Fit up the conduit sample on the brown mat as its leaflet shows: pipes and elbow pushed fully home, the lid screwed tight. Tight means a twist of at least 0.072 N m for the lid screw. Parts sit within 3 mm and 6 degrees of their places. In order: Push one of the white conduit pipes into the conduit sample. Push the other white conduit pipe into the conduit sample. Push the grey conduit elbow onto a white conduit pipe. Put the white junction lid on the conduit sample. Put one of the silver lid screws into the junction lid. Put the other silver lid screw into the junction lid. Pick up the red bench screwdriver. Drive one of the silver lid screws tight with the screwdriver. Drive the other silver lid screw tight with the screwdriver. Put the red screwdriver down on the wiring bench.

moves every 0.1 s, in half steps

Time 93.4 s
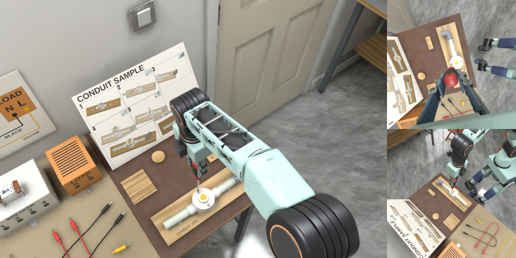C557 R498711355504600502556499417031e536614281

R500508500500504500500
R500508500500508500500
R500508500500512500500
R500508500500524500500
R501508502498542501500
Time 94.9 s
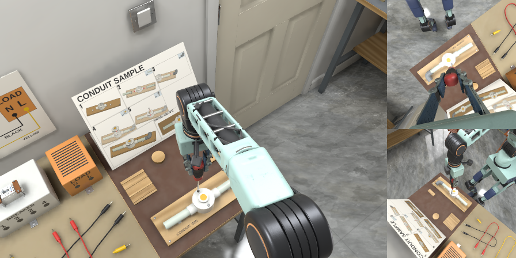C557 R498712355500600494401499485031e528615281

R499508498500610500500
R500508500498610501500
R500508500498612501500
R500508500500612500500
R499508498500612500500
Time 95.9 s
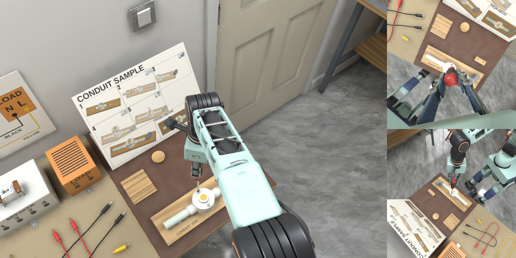C557 R498713355495600502527500596031e522612274

R500508500498536501500
hold
hold
R499498498
R499490498498498501500
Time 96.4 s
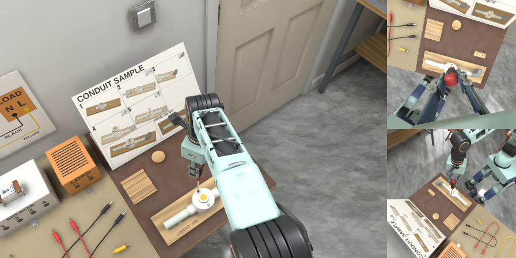C557 R498712355495600502542500591031e522612273

R500484500500482500500
R500486500500462500500
R500494500500432500500
R501500502500408500500
R501500502500398500500
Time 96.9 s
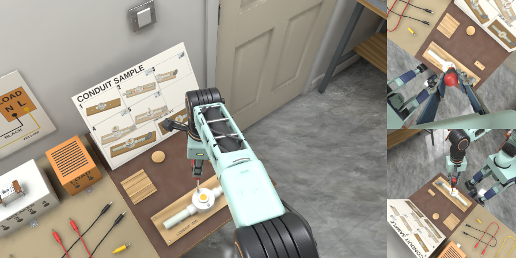C557 R498710355494600499494500600031e524613274

R500500500500396500500
R500500500500394500500
R501500502502394499500
R500500500500394500500
R500500500500394500500
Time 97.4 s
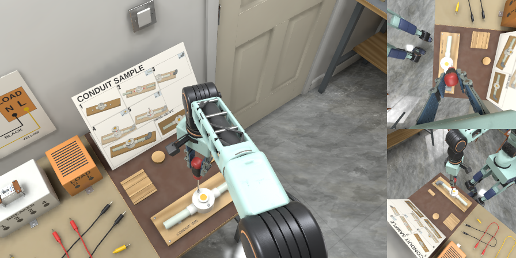C557 R498710355497600495418500557031e526614278

R498500501500394500500
R500500500500394500500
R500500500500396500500
R500500500500396500500
R499500498500392500500
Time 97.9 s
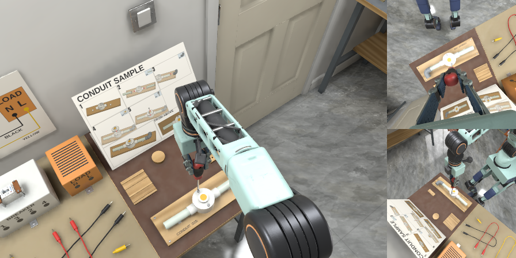C557 R498710355502600495412499453031e528615281

R499500498500392500500e518500503
R500500500500394500500
R500500500500394500500
R499500498500394500500
R500498500500394500500
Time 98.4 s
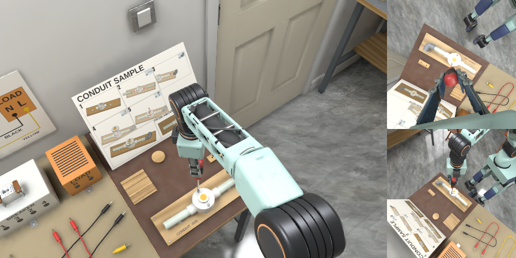C557 R498710355505600499493499400031e533615281

R500498500500394500500
R500500500500394500500
R500500500501392502500
R502500499500398500500
R502500499500418500500
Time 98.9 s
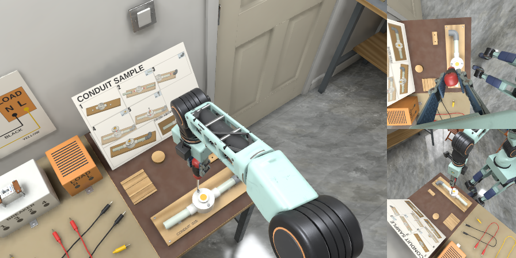C557 R498710355503600503580500440031e538614280

R499498498500440500500
R500498500500468500500
R500500500
R500502500500498500500
hold
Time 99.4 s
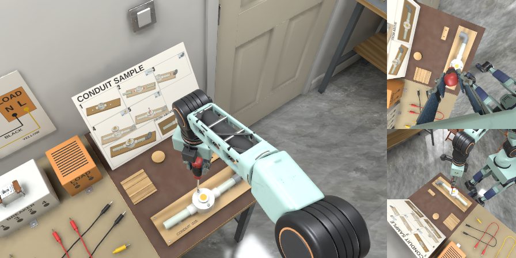C557 R498710355502600504594500465031e539613280

hold
R500502500
R502508499502500499500
R502512499502502499500
R500510500500504500500
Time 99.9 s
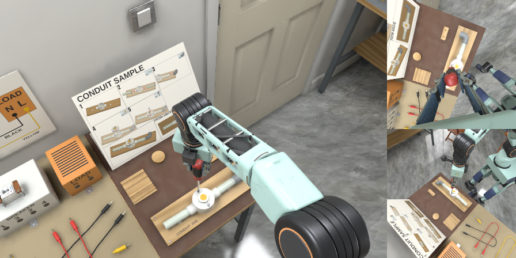C557 R498712355502600505593500464031e539613279

R500508500500508500500
R500508500498510501500
R500508500491506505500
R501508502485504507500
R501508502487518506500
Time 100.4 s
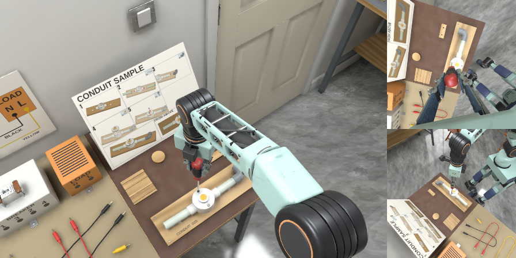C557 R498712355499600499591501458031e540615282

R502508499494538501500
R500508496497568499500
R500508496497594499500
R499508498497604502500
R499508498497606502500
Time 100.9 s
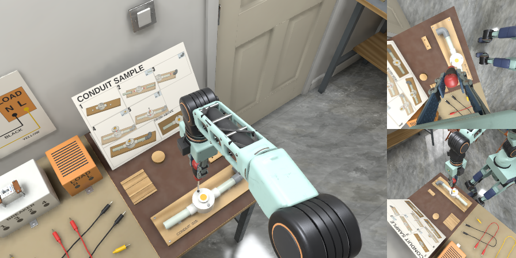C557 R498712355497600500537501407031e537614281

R499508498497606499500
R499508498497606499500
R499508498498608501500
R499508498498606501500
R499508498498606501500
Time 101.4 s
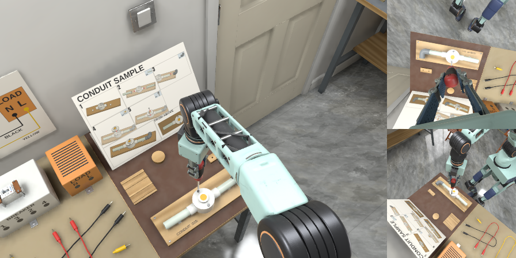C557 R498713355498600501442500419031e532613278

R499508498498606501500
R497508499498604501500
R497506499498606501500
R497506499499606503500
R499506498499606503500
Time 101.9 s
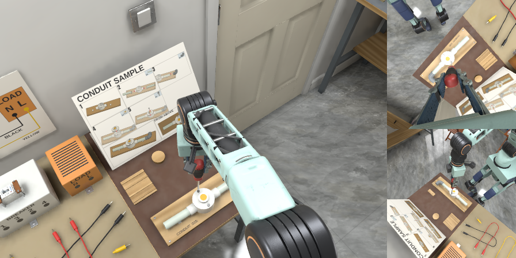C557 R498713355500600502400500504031e528613276

R497506499499606503500
R497506499499606503500
R497506499499606503500
R498506501501606502500
R498506501500606500500
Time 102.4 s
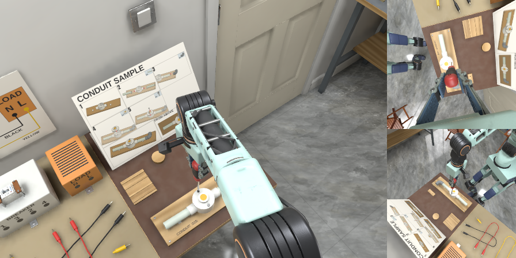C557 R498713355501600501440500580031e524613276

R498506501500606500500
R498506501500606500500
R500506500500604500500
R499506498500584500500
R499506498500560500500
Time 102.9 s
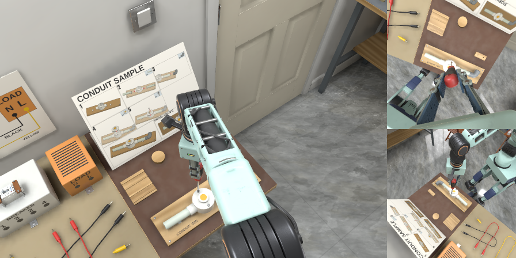C557 R498713355501600499528501596031e519614276

R500506500500534500500
hold
hold
R500498500
R499490498500498500500
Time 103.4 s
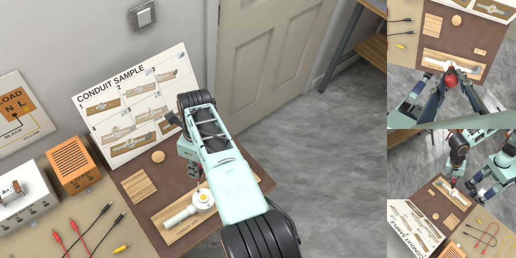C557 R498712355501600498542501591031e519614275

R499484498501482502500
R500486500501462502500
R501494502501432502500
R498498501501408502500
R500500500500398500500
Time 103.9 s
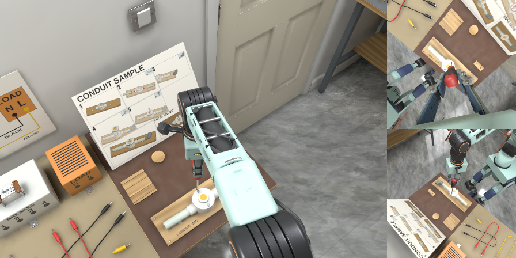C557 R498710355500600500485500599031e522613275

R500500500502394499500
R500500500500394500500
R500498500500394500500
R500500500500394500500
R500500500500394500500
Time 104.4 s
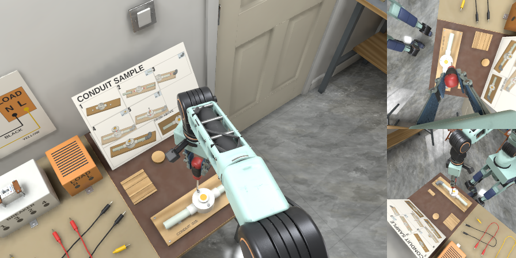C557 R498710355500600500408500540031e525613276

R500500500500396500500
R500500500500392500500
R500500500500392500500
R500500500500394500500
R500500500500394500500
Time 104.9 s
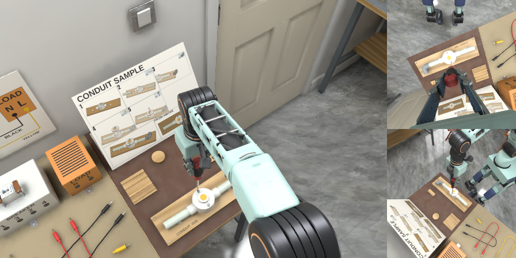C557 R498710355499600500417499444031e529613277

R500500500502392499500
R500500500500394500500
R500498500500394500500
R500500500501394502500
R500500500501394502500
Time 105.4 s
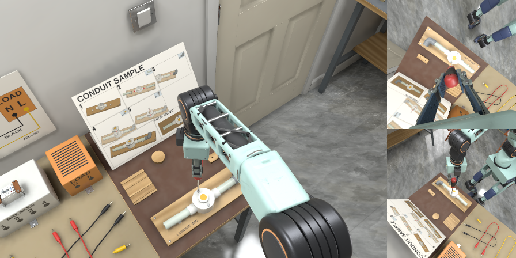C557 R498710355499600499503499400031e533613279

R500500500500394500500e521504511
R500500500500392500500
R500500500502394499500
R500500500502398499500
R499500498500416500500
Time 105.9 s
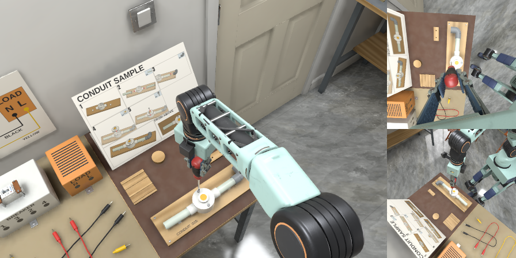C557 R498710355500600499585500447031e538614281

R500500500500440500500
R500500500500468500500
hold
hold
R503502501499500503500
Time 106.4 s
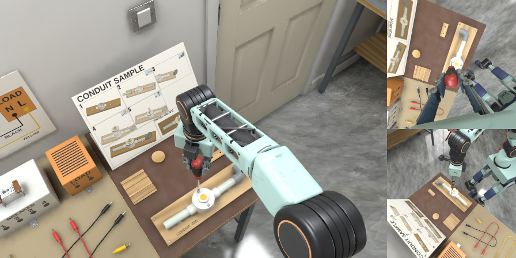C557 R498710355499600499594500465031e539615282

R503508501
R501512502498502501500
R500510500498504501500
R500508500500506500500
R500508500500512500500
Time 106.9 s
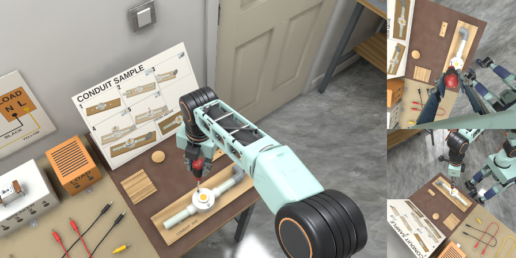C557 R498712355498600498593501463031e540615283

R500508500500524500500
R500508500500540500500
R500508500500568500500
R500508500500594500500
R500508500500604500500
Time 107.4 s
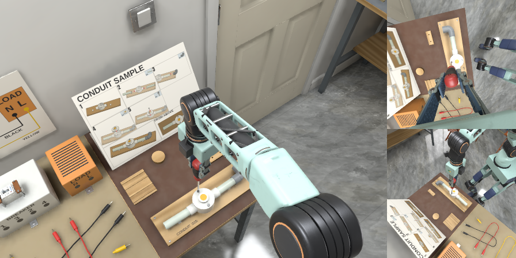C557 R498713355497600499555501416031e537614281

R500508500500606500500
R500508500499606498500
R500508500499606498500
R500506500500606500500
R500506500500606500500
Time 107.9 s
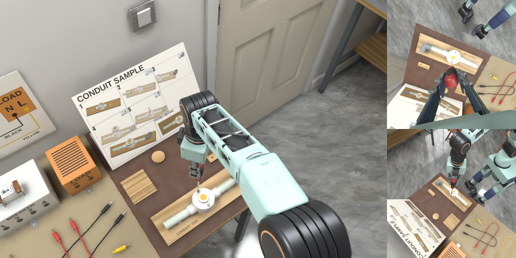C557 R498713355498600501459500409031e533613278

R500506500500606500500
R499506498498606501500
R499506498498606501500
R499506498497606499500
R499506498497606499500
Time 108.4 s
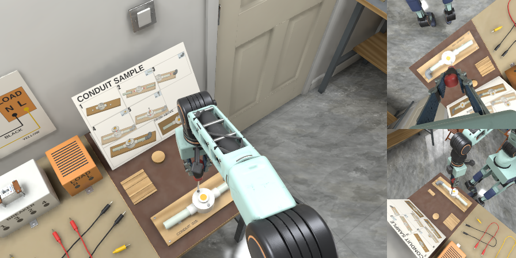C557 R498713355500600501401501484031e528613277

R500506500498606501500
R500506500498606501500
R497506499500606500500
R497506499499606498500
R500506500498606501500
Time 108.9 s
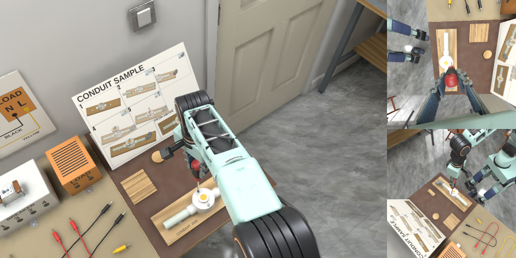C557 R498713355502600500433501574031e523613276

R500506500498608501500
R499506498500606500500
R499506498500604500500
R500506500498602501500
R500506500498584501500
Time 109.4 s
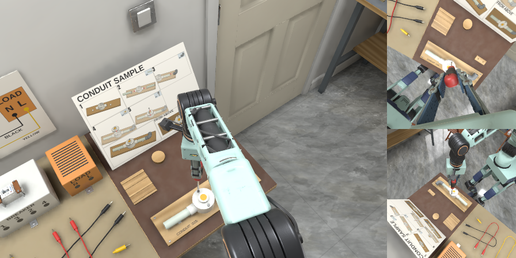C557 R498713355501600498522501597031e519614276

R499506498497560499500
R499506498499532498500
R499506498498512501500
hold
hold
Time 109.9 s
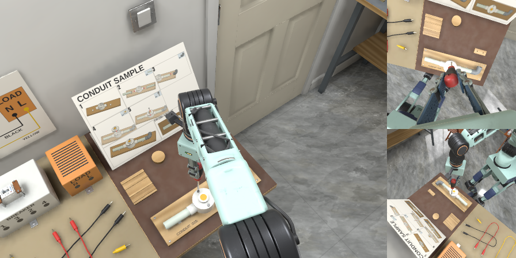C557 R498713355500600498542501591031e518614276

R499498498
R499488498500496500500
R499484498500482500500
R500486500500462500500
R500494500500432500500
